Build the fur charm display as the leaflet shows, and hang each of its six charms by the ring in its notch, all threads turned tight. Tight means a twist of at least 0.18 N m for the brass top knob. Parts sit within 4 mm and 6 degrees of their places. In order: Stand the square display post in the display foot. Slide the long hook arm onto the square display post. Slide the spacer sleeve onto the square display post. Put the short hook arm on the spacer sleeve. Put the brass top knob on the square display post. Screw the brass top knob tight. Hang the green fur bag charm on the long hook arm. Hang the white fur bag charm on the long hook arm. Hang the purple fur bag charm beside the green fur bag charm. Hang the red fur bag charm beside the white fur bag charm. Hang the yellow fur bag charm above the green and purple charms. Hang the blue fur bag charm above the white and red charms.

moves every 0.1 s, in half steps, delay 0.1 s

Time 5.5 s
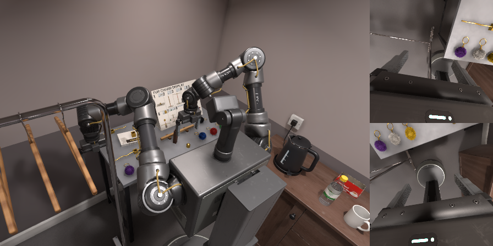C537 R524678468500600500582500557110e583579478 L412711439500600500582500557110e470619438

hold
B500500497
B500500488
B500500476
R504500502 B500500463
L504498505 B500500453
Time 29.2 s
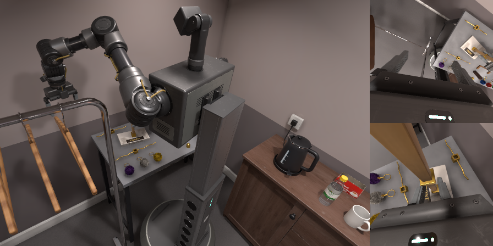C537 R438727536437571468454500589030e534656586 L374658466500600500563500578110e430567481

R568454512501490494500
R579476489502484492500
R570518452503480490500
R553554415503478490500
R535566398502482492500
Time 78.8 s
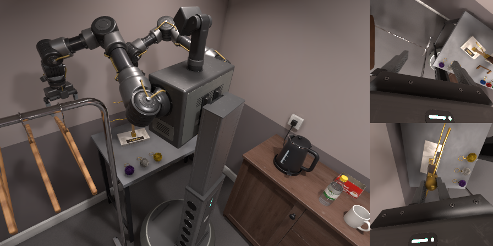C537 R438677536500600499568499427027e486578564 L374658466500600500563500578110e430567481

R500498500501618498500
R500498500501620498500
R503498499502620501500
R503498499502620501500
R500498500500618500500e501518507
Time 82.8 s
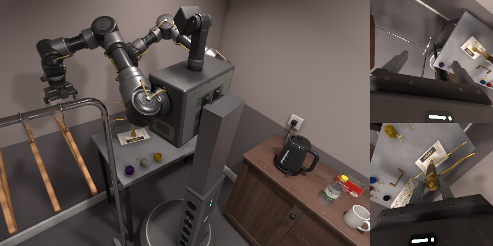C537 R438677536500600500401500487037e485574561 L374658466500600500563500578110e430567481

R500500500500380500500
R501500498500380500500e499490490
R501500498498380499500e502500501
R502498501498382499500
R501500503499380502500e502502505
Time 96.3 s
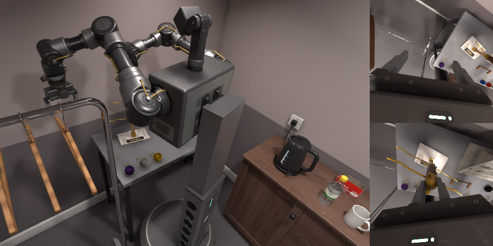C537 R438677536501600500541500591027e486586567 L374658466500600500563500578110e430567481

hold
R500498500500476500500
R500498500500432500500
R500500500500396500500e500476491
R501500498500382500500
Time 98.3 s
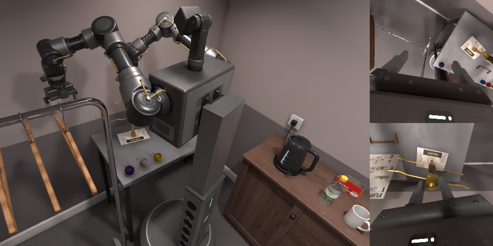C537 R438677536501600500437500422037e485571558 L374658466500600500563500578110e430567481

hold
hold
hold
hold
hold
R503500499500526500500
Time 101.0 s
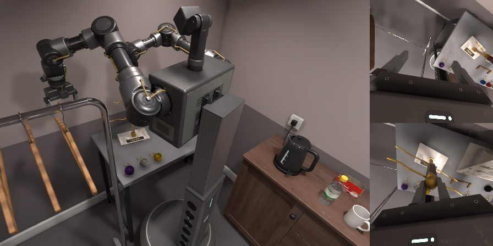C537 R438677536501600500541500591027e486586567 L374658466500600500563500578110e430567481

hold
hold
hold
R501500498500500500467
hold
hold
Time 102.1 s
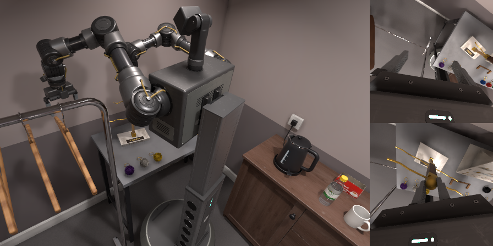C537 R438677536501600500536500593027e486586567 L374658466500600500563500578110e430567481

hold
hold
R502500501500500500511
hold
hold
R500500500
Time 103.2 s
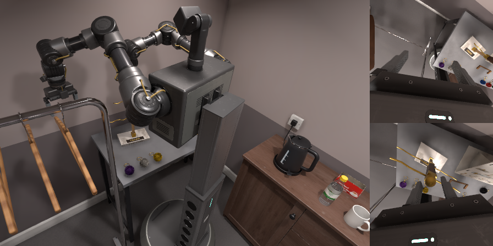C537 R439672536501600500535500594046e487584567 L374658466500600500563500578110e430567481

R561454526486498504500e572474564
R591492538482496504500e596502591
R609520546479496505500e612526600
R609530546479496505500e617538594
R607538545480496503500e618544581
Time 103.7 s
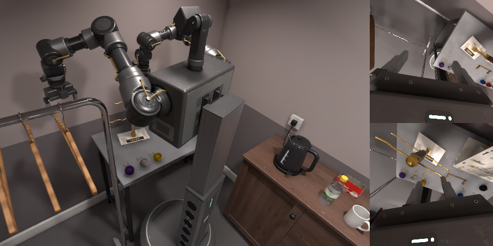C537 R457667544497599487532513594046e505580583 L374658466500600500563500578110e430567481

R603542541483496502500e617546569
R604546539486496501500e619548558
R602548538487496502500e616546546
R603552541487498502500e619546536
R603554541487498502500
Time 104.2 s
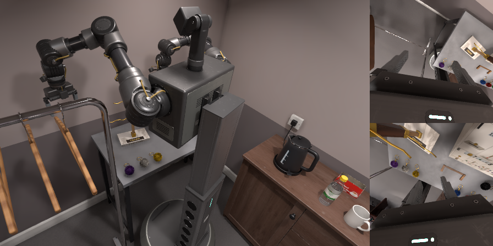C537 R483678554495596474528526592046e535592600 L374658466500600500563500578110e430567481

R601556540490498501500
R601558540493500501500
R598558538496500500500
R600558539497500501500
R601558537
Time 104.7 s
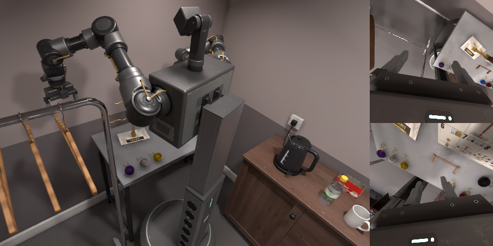C537 R510693565494594467527534590046e569605603 L374658466500600500563500578110e430567481

R601560537e595524484
R600560539e586520481
R598560538e580518478
R601560537503502499500e578516474
R601558537505502498500
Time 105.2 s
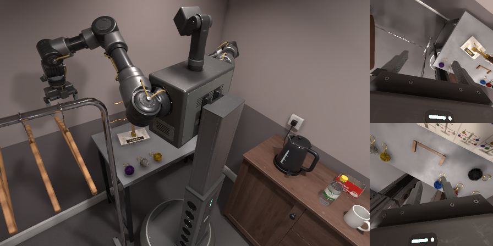C537 R533707573494594467527534590046e588609599 L374658466500600500563500578110e430567481

R604558539508502498500
R603558541510502499500
R604554539510504499500
R604552539513504498500
R606550540514504496500
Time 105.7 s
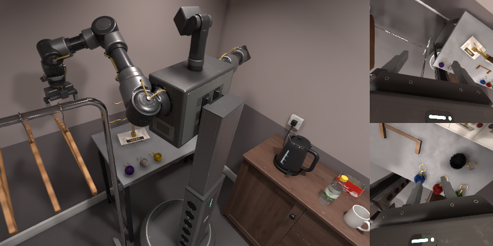C537 R558721583494596473530528591046e605612592 L374658466500600500563500578110e430567481

R608548541515504497500
R609542542515504497500
R608538541518504496500
R598530538516506495500
R581522531515504497500
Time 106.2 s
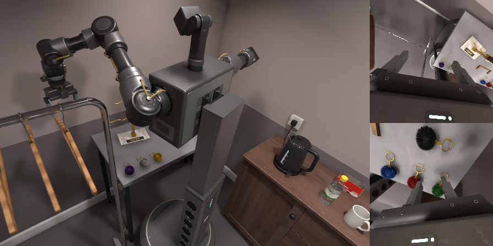C537 R585732593496599486534515593046e616612585 L374658466500600500563500578110e430567481

R555514521512502500500
R533508514508502498500
R514502508
hold
hold
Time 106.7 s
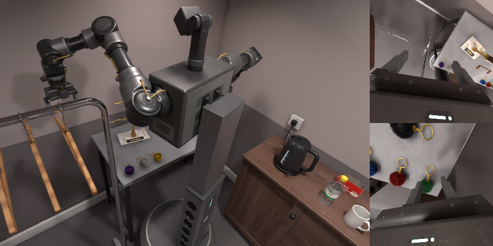C537 R595735597498600493536508593046e619611582 L374658466500600500563500578110e430567481

hold
R496522495502498501500
R492546493
R491572491500498500500
R492582493e442556532
R495576493500498500500e454558521
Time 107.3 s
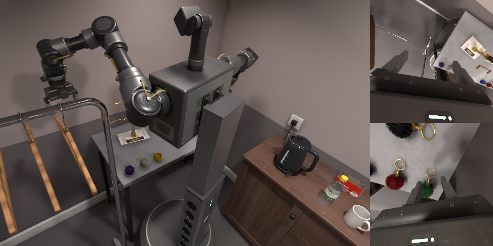C537 R594743596497600493535507593046e613615586 L374658466500600500563500578110e430567481

R499560490e473552508
R498540495
R500524496
R498514499
R500508500
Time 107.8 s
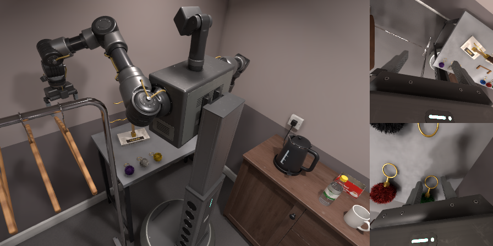C537 R594756595497600493534508594046e605625589 L374658466500600500563500578110e430567481

hold
hold
hold
R500500500500500500497
hold
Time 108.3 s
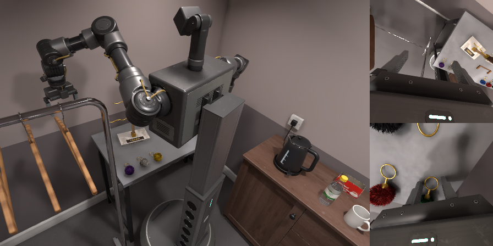C537 R594757595497600493534507594046e605626589 L374658466500600500563500578110e430567481

hold
R498500499500500500496
hold
hold
R500500500499500502497
hold
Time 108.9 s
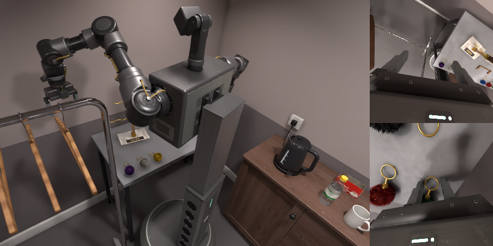C537 R593757595497600493534507594039e605626589 L374658466500600500563500578110e430567481

R500500500500500500497
hold
R500500500500500500497
hold
R501496498
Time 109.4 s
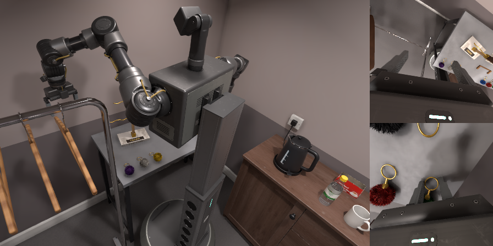C537 R593757595497600493534508594035e605626589 L374658466500600500563500578110e430567481

R501478498
R500456500
R500432500
R498416499
R498404499502498501500
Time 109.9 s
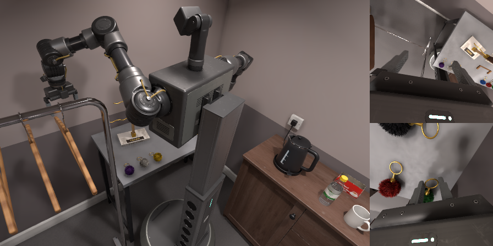C537 R593748595497600493534508594035e609620588 L374658466500600500563500578110e430567481

R491400495502494505500
R464412478502482513500
R434430459504472518500
R408450443505468523500
R398464437507468524500
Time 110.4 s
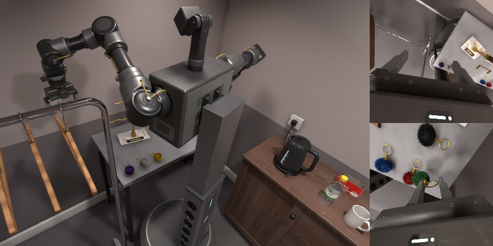C537 R582726588487599495518507598035e623605578 L374658466500600500563500578110e430567481

R392474434507470524500
R391480433508472523500
R393482432508474523500
R393484432511474522500
R393484432511476522500
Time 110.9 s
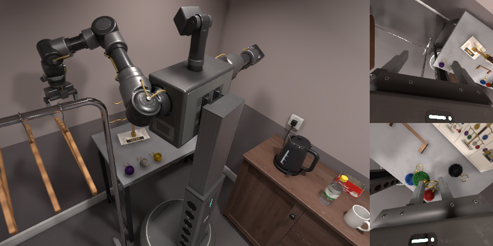C537 R558721573471596497495501600035e621606580 L374658466500600500563500578110e430567481

R391486433510478519500
R390486435510480519500
R390486435511482517500e432558540
R392486434512484516500
R392486439512486516500
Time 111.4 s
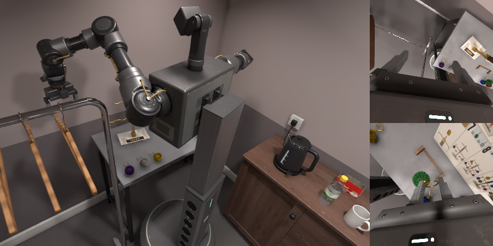C537 R529717556455589500477488597035e605621591 L374658466500600500563500578110e430567481

R391488436513488514500
R390488438515488515500
R390488438514490512500
R391490440515490510500
R389488444515492510500
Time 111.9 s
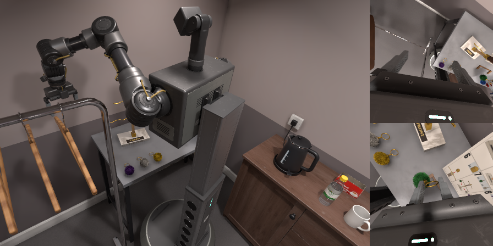C537 R504715542446584505470476592035e584639594 L374658466500600500563500578110e430567481

R389490444516494509500
R387488445517496507500
R385488448518498508500e313526471
R386490451518498505500e336538449
R387492452520500502500e373558428
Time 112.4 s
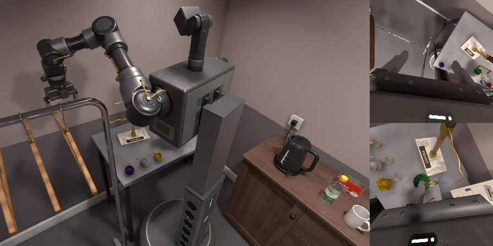C537 R477712529440579514469461586035e547654590 L374658466500600500563500578110e430567481

R391494454519500499500e400568416
R386490458520502502500e405552416
R384494462521504500500
R382494465522506498500
R383496468523506496500
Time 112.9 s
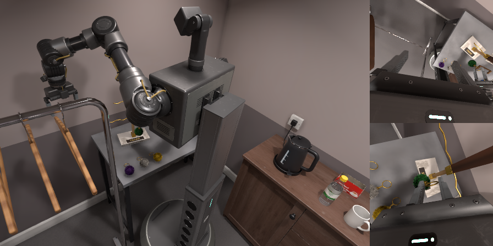C537 R449711518441576528469447579035e520668570 L374658466500600500563500578110e430567481

R381496471522506494500
R382498479523508492500
R384500482524510490500
R383502493525510488500
R384504500523510487500
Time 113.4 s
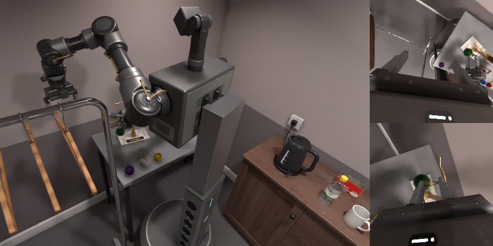C537 R419710512449573546470435570035e500672546 L374658466500600500563500578110e430567481

R399508513521510486500
R419510519517510489500
R453510524512508491500
R480508521507504495500
R496506516
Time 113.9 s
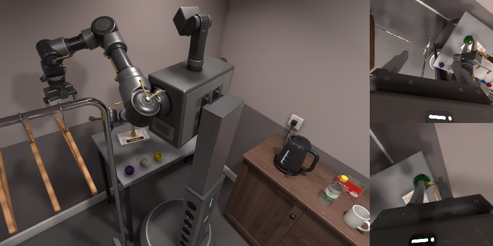C537 R399712514461570560468428562035e486666523 L374658466500600500563500578110e430567481

hold
R502502505500500500500
hold
R500500500
R502502501493496496495
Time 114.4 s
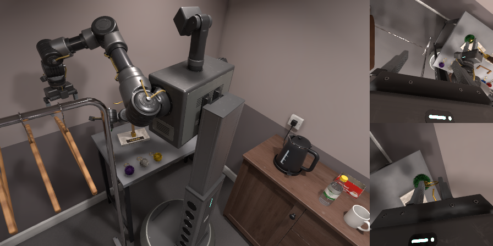C537 R399713516461569561468428562035e486666522 L374658466500600500563500578110e430567481

R507506504482488492500
R520510513475484491495
R536508522474484493504
R553504532482490495500
R565502536490496497500
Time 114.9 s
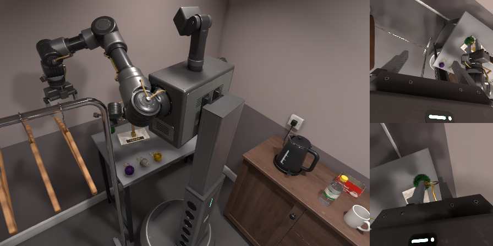C537 R404714519460580545458441569034e493673528 L374658466500600500563500578110e430567481

R573502538
R575502539500500500500
R566504534
R552512526
R533516516
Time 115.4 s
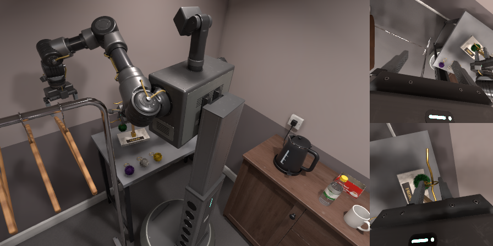C537 R421715527460581542457442569034e508680542 L374658466500600500563500578110e430567481

R516514509
R505508503
hold
R500502500
hold
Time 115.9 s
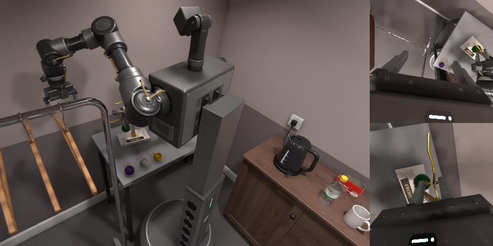C537 R424717529460581543457442569034e512681545 L374658466500600500563500578110e430567481

hold
R500498500500500500512
hold
hold
hold
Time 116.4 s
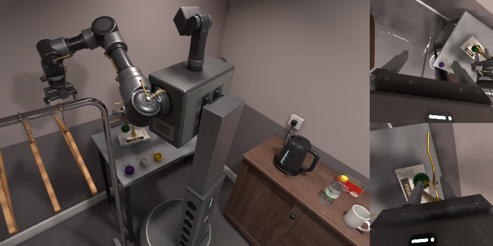C537 R424717529460581543457443569046e512681545 L374658466500600500563500578110e430567481

R500500500
hold
hold
hold
hold
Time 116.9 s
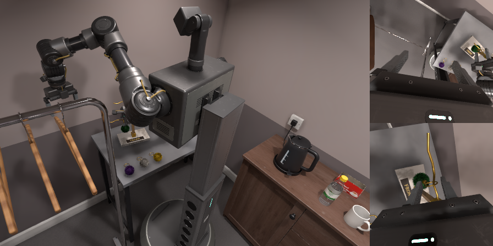C537 R424717529460581543457442569046e512681545 L374658466500600500563500578110e430567481

R506490494e507504495
R513474484
R520460479
R524456477
R516466484
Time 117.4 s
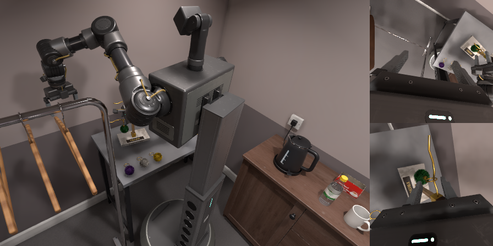C537 R427711526460581543457442569046e513682544 L374658466500600500563500578110e430567481

R507484492
R501496498
hold
hold
hold
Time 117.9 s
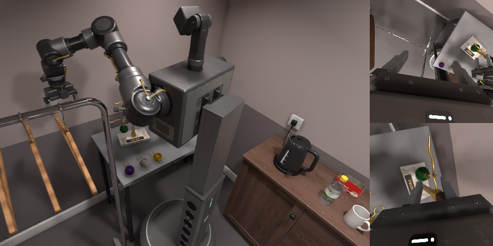C537 R428709525460581543457443569046e513682544 L374658466500600500563500578110e430567481

hold
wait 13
R500504470506486501500
R500508441510472503500
R504512422513464505500
R508514422513462505500
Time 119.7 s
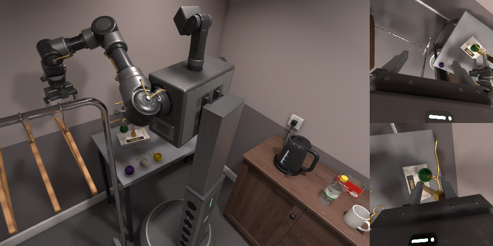C537 R428710519456579542451440563046e512681544 L374658466500600500563500578110e430567481

R513516427512460502500
R515520435511458501500
R518522442511458501500
R519526449511458501500
R522526455509458500500
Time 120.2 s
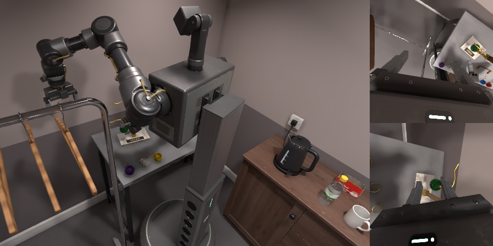C537 R431714502441574533436433537046e509677547 L374658466500600500563500578110e430567481

R524528461510458499500
R524528468508458498500
R523528474507458495500
R523526479506458494500
R524526481506458494500
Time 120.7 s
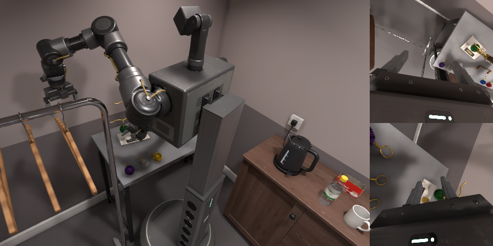C537 R437721493433572516428431506046e506671554 L374658466500600500563500578110e430567481

R523524487506458494500
R522522489507458492500
R519520490506458489500
R518518492507460488500
R518518496505460487500e498484517
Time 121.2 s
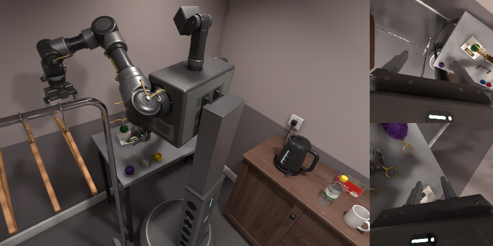C537 R442727489436577494427437473046e506665562 L374658466500600500563500578110e430567481

R518516496506460485500e487474516
R517514498507462483500e480470512
R517512498508462482500
R517512498508462482500
R520512497511464481500
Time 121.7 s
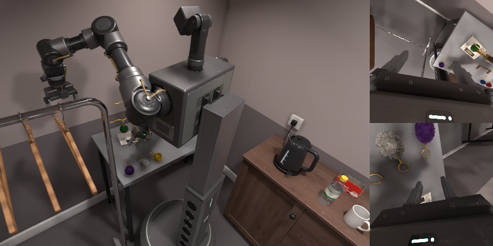C537 R447730488450584481432448448046e502660564 L374658466500600500563500578110e430567481

R520512497512466479500
R521510500512466477500
R521510500515466476500
R522510501518468476500
R522510501520470477500
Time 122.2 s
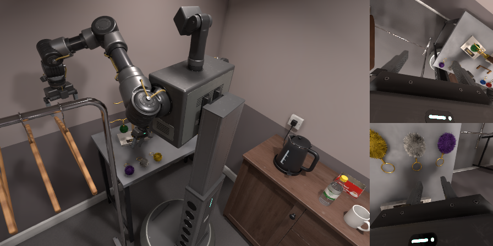C537 R452733488474594478445467423046e491651558 L374658466500600500563500578110e430567481

R521508503520472477500
R519504503520476479500
R514502503519480483500
R508502502513486489500
R506500501508492493500
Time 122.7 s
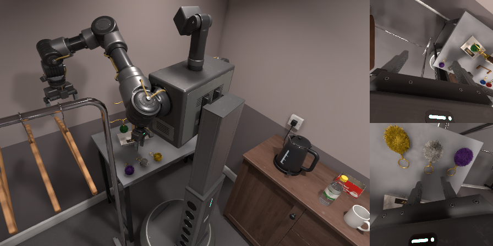C537 R457735489495599490459489409046e481646548 L374658466500600500563500578110e430567481

hold
hold
hold
hold
hold
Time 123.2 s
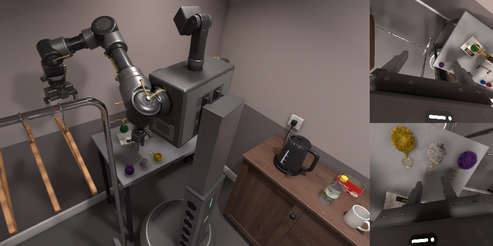C537 R457735489497600493461492408046e480645547 L374658466500600500563500578110e430567481

R499524497500498500500
R497548496500496500500
R498574495500496500500
R498582495500496500500
R498576495
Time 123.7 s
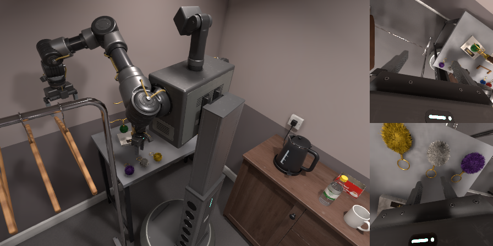C537 R456745488497600493463492407046e482650544 L374658466500600500563500578110e430567481

R497556496
R499538497
R501524498
R500514500
R500508500
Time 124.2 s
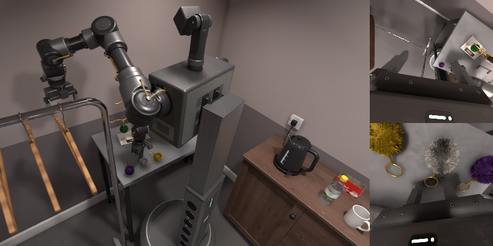C537 R456757487497600493464492407046e484657539 L374658466500600500563500578110e430567481

R500504500
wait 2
R502500501500502500500
R502500501500502500497
R502500501498502499496
R500500500
